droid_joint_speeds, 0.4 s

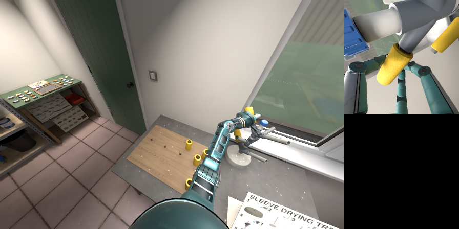R joints 25 38 75 -67 -42 -79, 687 -376 350, 75 -50 -43, 18 78 -59, 30, tips 0 -48 154, 9 5 154, -10 6 154. Torso joints 750. Base. Head 8 43. Camera 112 11 851, 72 10 -68, 14 -99 0

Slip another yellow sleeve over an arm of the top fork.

[0.01, -0.01, 0.01, 0.00, 0.01, 0.00, 0.90, 0.000, -0.048, 0.001, 0.018, 0.010, 0.008, -0.018, 0.010, 0.008, 0.000, 0.000, 0.000, 0.000, 0.00, 0.00]
